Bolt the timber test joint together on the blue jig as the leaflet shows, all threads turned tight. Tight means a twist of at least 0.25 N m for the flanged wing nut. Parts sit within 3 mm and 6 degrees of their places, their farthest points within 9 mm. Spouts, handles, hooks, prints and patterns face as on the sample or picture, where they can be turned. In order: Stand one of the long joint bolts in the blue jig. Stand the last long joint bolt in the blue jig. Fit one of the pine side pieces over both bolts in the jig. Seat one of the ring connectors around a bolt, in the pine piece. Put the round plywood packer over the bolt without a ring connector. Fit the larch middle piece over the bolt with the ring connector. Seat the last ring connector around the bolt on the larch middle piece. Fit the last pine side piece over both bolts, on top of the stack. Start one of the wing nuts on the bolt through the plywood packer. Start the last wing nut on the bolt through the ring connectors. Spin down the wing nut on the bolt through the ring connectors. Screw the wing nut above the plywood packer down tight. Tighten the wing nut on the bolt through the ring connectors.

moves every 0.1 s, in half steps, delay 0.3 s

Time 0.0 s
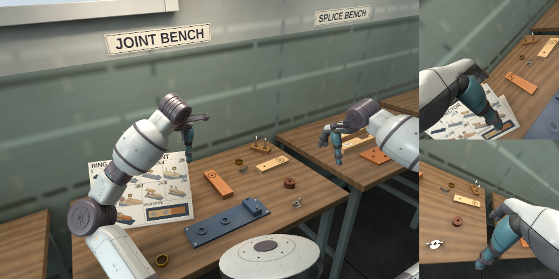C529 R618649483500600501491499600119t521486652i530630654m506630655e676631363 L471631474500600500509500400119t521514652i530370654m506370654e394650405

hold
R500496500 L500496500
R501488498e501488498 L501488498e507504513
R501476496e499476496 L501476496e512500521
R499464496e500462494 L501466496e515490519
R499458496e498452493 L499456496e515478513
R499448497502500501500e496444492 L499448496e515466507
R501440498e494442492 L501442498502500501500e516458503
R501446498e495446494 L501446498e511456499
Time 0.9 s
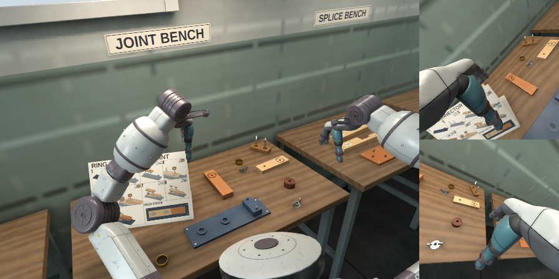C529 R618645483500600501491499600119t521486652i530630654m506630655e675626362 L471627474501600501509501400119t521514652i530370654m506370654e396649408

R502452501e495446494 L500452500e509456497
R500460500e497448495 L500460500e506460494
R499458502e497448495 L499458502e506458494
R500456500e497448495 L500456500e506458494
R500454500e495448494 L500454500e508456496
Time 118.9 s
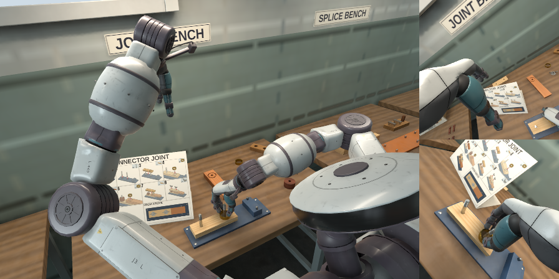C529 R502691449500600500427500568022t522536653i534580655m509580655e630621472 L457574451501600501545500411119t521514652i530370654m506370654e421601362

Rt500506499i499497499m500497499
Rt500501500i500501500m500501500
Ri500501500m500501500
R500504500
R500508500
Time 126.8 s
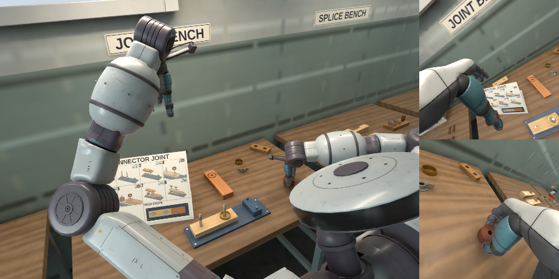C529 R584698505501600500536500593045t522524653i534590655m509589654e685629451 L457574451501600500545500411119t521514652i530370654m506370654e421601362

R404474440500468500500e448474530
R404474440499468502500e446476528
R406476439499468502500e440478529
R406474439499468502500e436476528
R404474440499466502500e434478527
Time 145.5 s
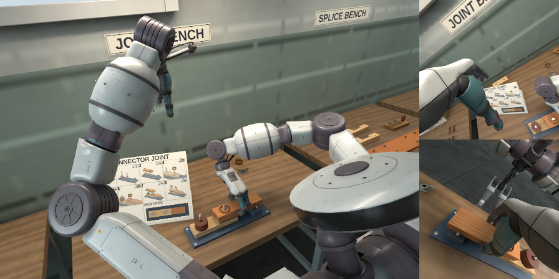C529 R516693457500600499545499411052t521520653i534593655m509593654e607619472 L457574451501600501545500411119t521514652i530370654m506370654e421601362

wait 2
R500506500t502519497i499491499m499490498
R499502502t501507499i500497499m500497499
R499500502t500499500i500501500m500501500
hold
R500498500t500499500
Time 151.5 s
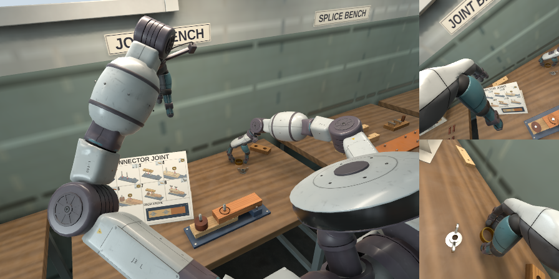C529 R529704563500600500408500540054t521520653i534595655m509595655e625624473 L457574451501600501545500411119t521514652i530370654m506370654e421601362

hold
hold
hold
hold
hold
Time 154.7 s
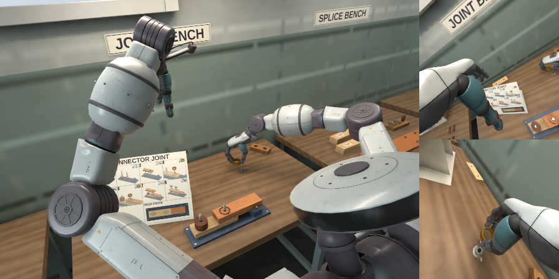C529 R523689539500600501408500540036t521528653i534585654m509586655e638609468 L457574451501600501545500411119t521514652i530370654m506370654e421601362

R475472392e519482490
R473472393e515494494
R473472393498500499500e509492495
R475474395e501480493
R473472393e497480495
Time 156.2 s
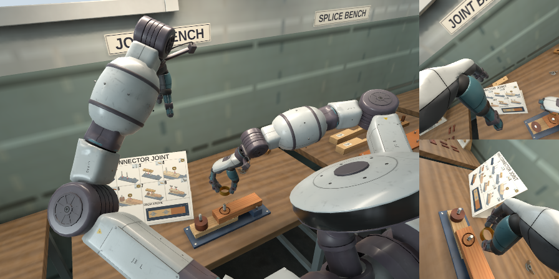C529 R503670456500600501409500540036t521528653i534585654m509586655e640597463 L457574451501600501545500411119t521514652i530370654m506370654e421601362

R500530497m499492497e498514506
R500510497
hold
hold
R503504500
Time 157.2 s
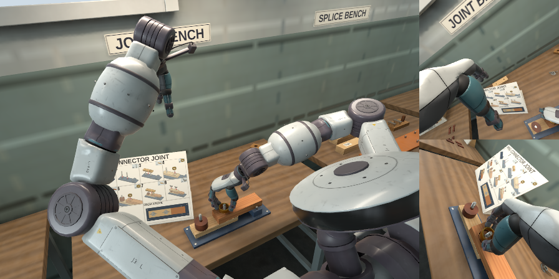C529 R502686450500600500408500540036t521528653i534585654m509585654e635605467 L457574451501600501545500411119t521514652i530370654m506370654e421601362

hold
R500502500
R500504500
R500506500
R500506500
R500506500
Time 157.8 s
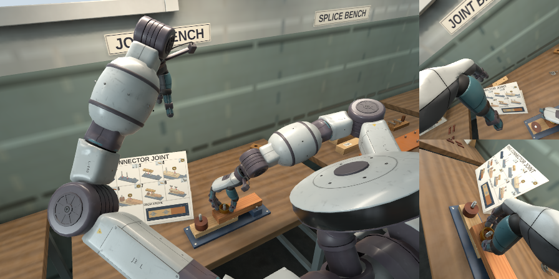C529 R502686449500600500408500540036t521528653i534585654m509585654e636605467 L457574451501600501545500411119t521514652i530370654m506370654e421601362

R500508500
hold
R500500500
hold
hold
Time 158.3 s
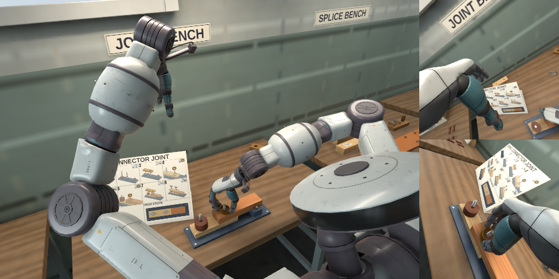C529 R502688449500600500408500540036t521528653i534584654m509585654e635606468 L457574451501600501545500411119t521514652i530370654m506370654e421601362

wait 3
R500498500t501511498i499495499m500494498
Rt500504500i500498500m500498500
R500496500t500499500i500501500m500501500
hold
R500496500i500501500
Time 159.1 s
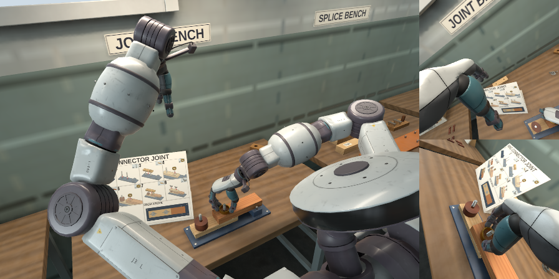C529 R502687449500600500408500540036t521528653i534585654m509585654e635606468 L457574451501600501545500411119t521514652i530370654m506370654e421601362

R500496500t500500499i500501500m500501500
R500490500t500498500i500503500m500503500
R500484500t500496500i500504500m500504500
R500480500t500497500m500504500
R500482500t500499500i500503500m500503500
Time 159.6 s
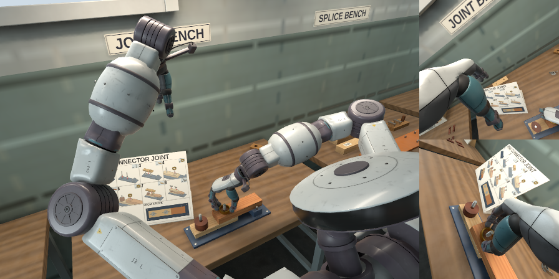C529 R502687449500600500408500540040t521526653i534586654m509587655e635606467 L457574451501600501545500411119t521514652i530370654m506370654e421601362

Rt500501500
R500496500
Ri500501500
hold
Rt500502500i500499500m500498500
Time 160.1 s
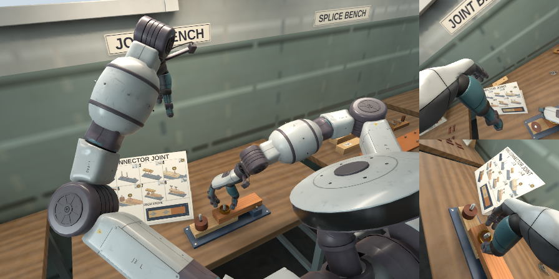C529 R502683450500600500408500540047t521524653i534591654m509592655e636604467 L457574451501600501545500411119t521514652i530370654m506370654e421601362

R500502500t500505500i500495500m500495500
Rt500508500i500492500m500491500
R502504501t500510500i500490500m500490500
Rt500510500i500491500m500495500
R503502500t500502500i500496500m500495499
R501502498t500502500i500497500m500497500
Rt500498500i500501500m501500500
R502504501t500503500i499499500m500499500
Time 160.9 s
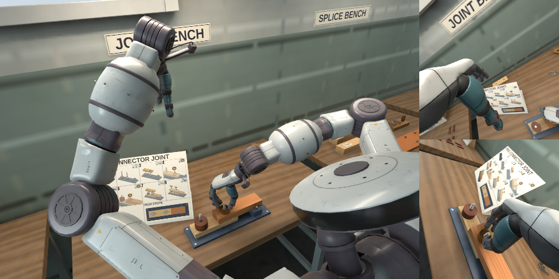C529 R503683450500600500408500540026t521534653i534581654m509582655e636605467 L457574451501600501545500411119t521514652i530370654m506370654e421601362

R502502501t500500501i500499500m500499500
Rt500500501i500501500m500499500
Rt500505499i500498500m500497499
Rt500502499i500499500m500499500
Rt500505499i500499500m500499500
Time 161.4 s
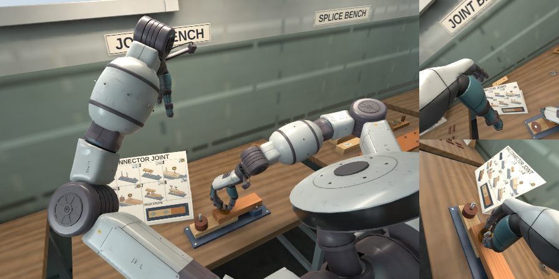C529 R503684450500600500408500540022t521536653i533579654m509579654e637605467 L457574451501600501545500411119t521514652i530370654m506370654e421601362

R500504500t500499500
R500508500
R500512500m500501500
R500510500
R500512500
R502516501
R502518501i500501501e499502502
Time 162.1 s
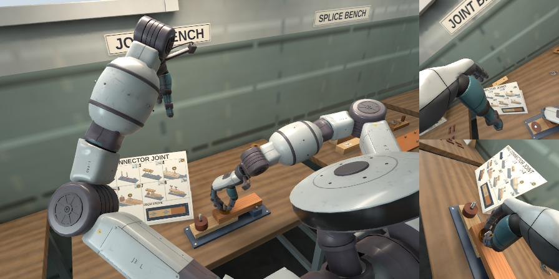C529 R503685450500600500408500540019t521538653i534578654m509577654e636606467 L457574451501600501545500411119t521514652i530370654m506370654e421601362

R502518501e494500501
R502522501m500500501
R502524501
R503526500i501503501
Rt500502500i501502501
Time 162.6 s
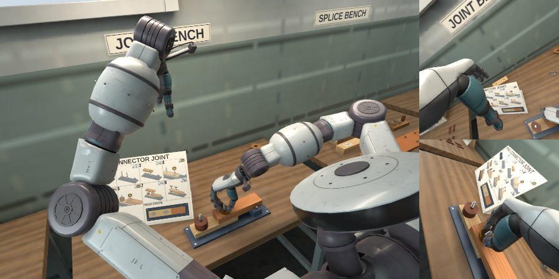C529 R503686450499600501408499540018t521538653i533576654m509578654e637606467 L457574451501600501545500411119t521514652i530370654m506370654e421601362

R497502503500500500500t501506499i500500501m500499500
Rt501508498i500499500m500498499
hold
hold
hold
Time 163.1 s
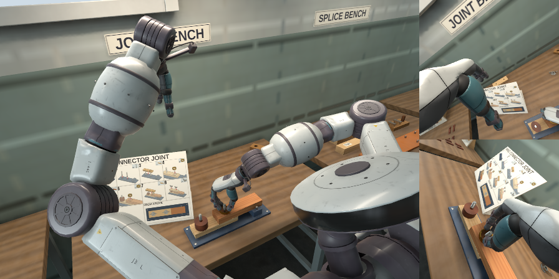C529 R502686450498600501408498540018t521538653i533575654m509577654e637607467 L457574451501600501545500411119t521514652i530370654m506370654e421601362

hold
R499480502t500503499i500501500
R499454504t500502500m500501501e508474491
R496428520502500504500t500497501i500503501m500503501e517466485
R494420539504498508500m500503501e527474486
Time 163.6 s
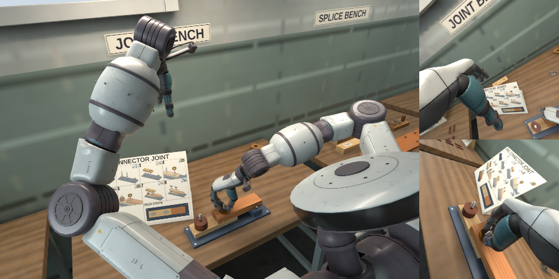C529 R502686450498600501408498540015t522540653i533575654m509575653e637607467 L457574451501600501545500411119t521514652i530370654m506370654e421601362

R495444550502498510500e528492491
R498478534
hold
hold
R498500499
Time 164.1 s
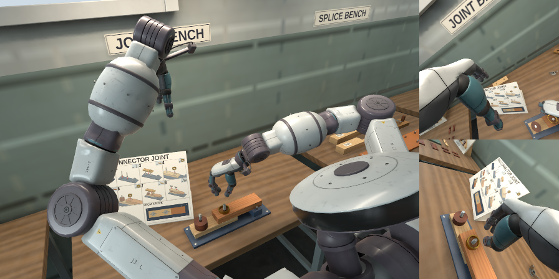C529 R501671456494600503408493539019t521538653i533578655m509578654e641601465 L457574451501600501545500411119t521514652i530370654m506370654e421601362

hold
hold
hold
hold
R497496516502500501500
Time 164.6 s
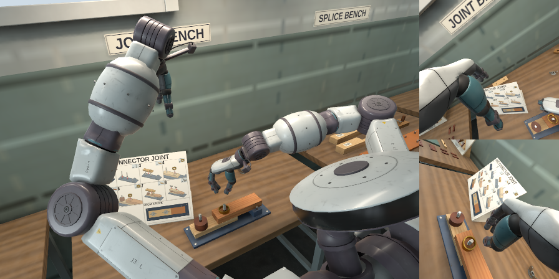C529 R501671458493600503408493539019t521538653i533578655m509578654e642602465 L457574451501600501545500411119t521514652i530370654m506370654e421601362

R496492530502500504500
R495490537
R496494543501498506500
R490494569504498508500e509514502
R487496595504498511500e507518503
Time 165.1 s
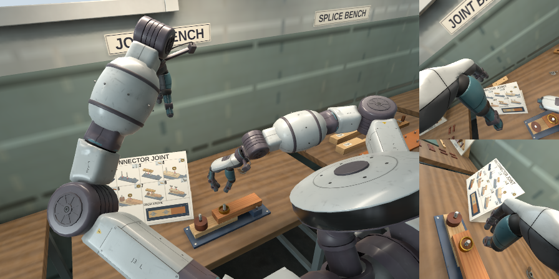C529 R500670461492600503408491539019t521538653i533578655m509578654e642602465 L457574451501600501545500411119t521514652i530370654m506370654e421601362

R484496608503498513500e505526507
R484498611504498514500e501530508
R482500611504498514500e495528509
R477500610504498514500e486530511
R468502606506498515500e473532514
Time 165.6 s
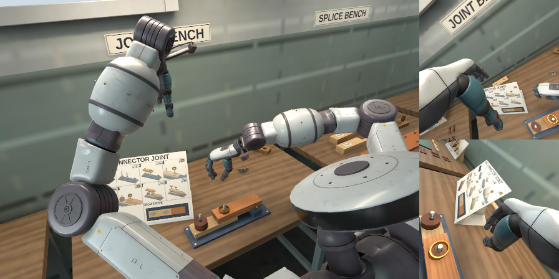C529 R497668480485599505409484537019t522538653i533578655m509578654e644607466 L457574451501600501545500411119t521514652i530370654m506370654e421601362

R455506600506498515500
R440510590507498516500
R427514580507498516500e430540520
R414520567507500513500e422538517
R405520554507500513500e412536513
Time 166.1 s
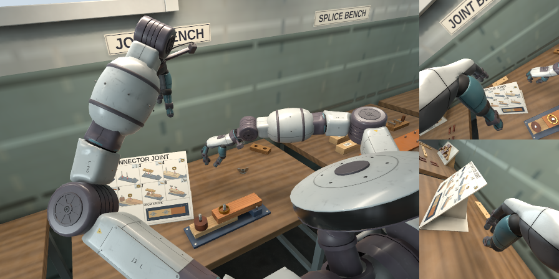C529 R490668508473596508410472535019t521538653i533578655m509578654e639615469 L457574451500600501545500411119t521514652i530370654m506370654e421601362

R398524540507498513500e410540509
R394522532507498516500e404544507
R393528527506498515500e403550501
R392526525507500513500
R392526525507500513500
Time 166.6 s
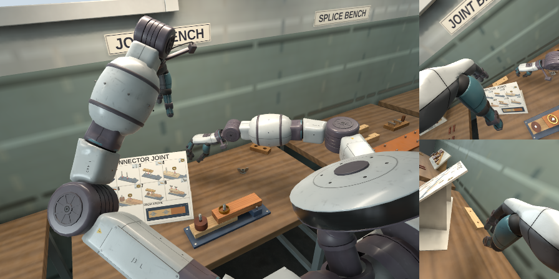C529 R468672525462592512414460531019t522538653i533578655m509578654e618626473 L457574451501600501545500411119t521514652i530370654m506370654e421601362

R392524525507498513500
R392526525506498512500
R392528525506498512500
R397538522507500513500
R410550519507500513500
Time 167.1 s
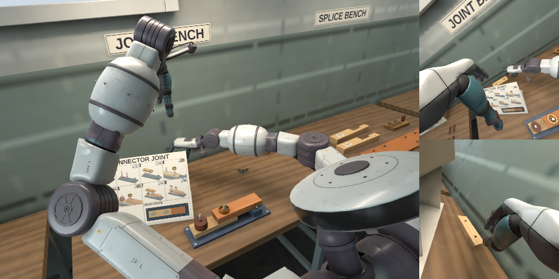C529 R441678532452586515418449528019t521538653i533578655m509578654e592641472 L457574451501600500545500411119t521514652i530370654m506370654e421601362

R439554512506500512500
R466550503504500508500
R487528503
hold
hold
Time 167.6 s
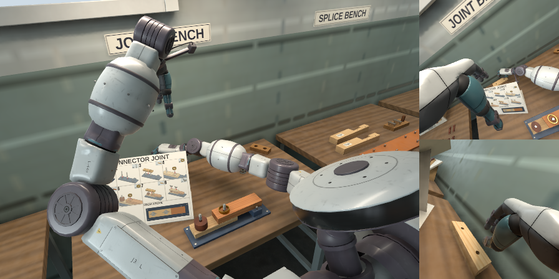C529 R417688538443580517423440524019t522538653i533578655m509578654e560660459 L457574451501600500545500411119t521514652i530370654m506370654e421601362

hold
hold
R500502500
hold
R500502500
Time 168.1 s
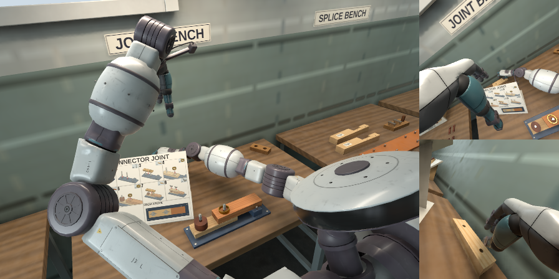C529 R416691539442579518425439524019t522538653i533578655m509578654e557663456 L457574451501600501545500411119t521514652i530370654m506370654e421601362

hold
hold
hold
hold
R502508501502500501500
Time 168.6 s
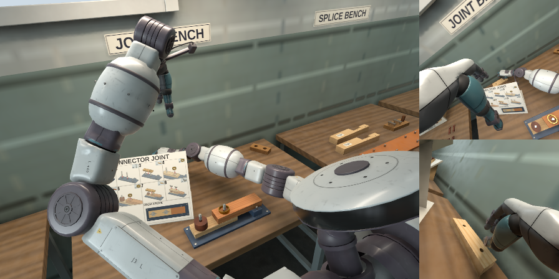C529 R416692539442579518425439524019t522538653i533578655m509578654e557663456 L457574451501600501545500411119t521514652i530370654m506370654e421601362

R503518503
R503524503
R502518504
hold
R500504500
hold
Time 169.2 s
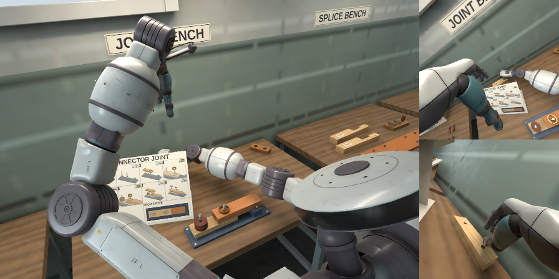C529 R416695539441579519425438523019t522538653i533578655m509578654e557665456 L457574451501600501545500411119t521514652i530370654m506370654e421601362

hold
hold
hold
R502498501
hold
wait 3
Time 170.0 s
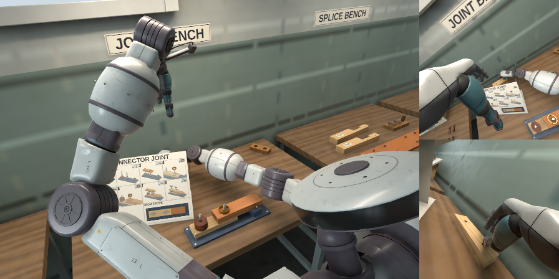C529 R416696539441579519425438524019t522538653i533578655m509578654e556666455 L457574451501600501545500411119t521514652i530370654m506370654e421601362

R498504499
R498510499
R498512499
R500514500
R499500502
R499498502
Rt499496501
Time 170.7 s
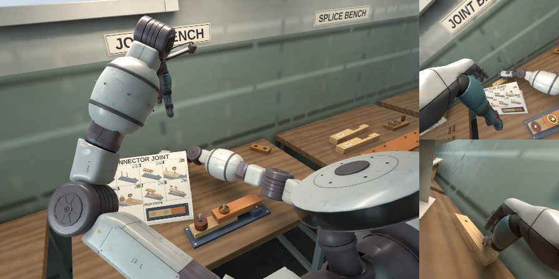C529 R416697539441579519425438523017t522540653i533578655m509578654e556666455 L457574451501600501545500411119t521514652i530370654m506370654e421601362

Rt500499500
hold
hold
R502502501t500498501
R507504501
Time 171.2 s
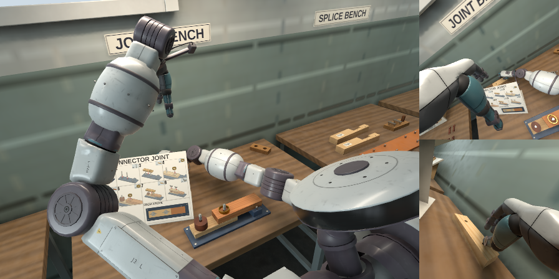C529 R416696539441579519425438523018t521539653i533578655m509578654e556666455 L457574451501600501545500411119t521514652i530370654m506370654e421601362

R516508503
R525510507t499496501
R535508511
R544506513
R554506513
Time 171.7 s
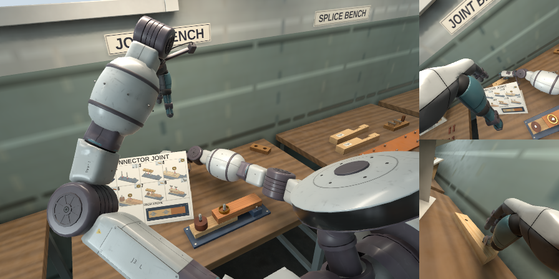C529 R418697540441579519425438523017t522541653i533578655m509578654e558667456 L457574451501600501545500411119t521514652i530370654m506370654e421601362

R558508514t498493501
R564508513498500499500t498492501
R564508513498500496500t498491501
R567508513498500493500t498489502
R567508513498498490500
